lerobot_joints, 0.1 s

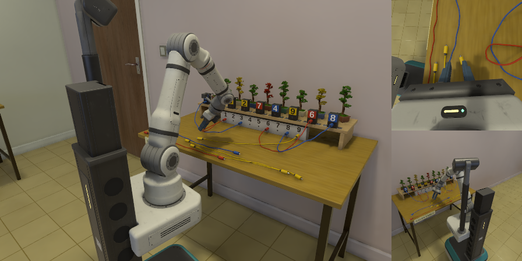R joints -15 19 117 44 57 -123, 454 236 83, -19 55 -81, 95 32 0, 26. Torso joints 310. Base. Camera -370 -766 568, 57 74 -36, 78 -63 -4
{"j1.pos": -14.6, "j2.pos": 18.7, "j3.pos": 116.8, "j4.pos": 43.9, "j5.pos": 56.6, "j6.pos": -122.8, "grip.pos": 24, "t1.pos": 310.2, "forward.pos": 0.0, "left.pos": 0.0, "turn_left.pos": 0.0}

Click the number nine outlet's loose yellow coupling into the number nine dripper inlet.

{"j1.pos": -17.2, "j2.pos": 22.3, "j3.pos": 112.1, "j4.pos": 41.5, "j5.pos": 59.1, "j6.pos": -123.9, "grip.pos": 24, "t1.pos": 310.2, "forward.pos": 0.1, "left.pos": 0.0, "turn_left.pos": 0.0}
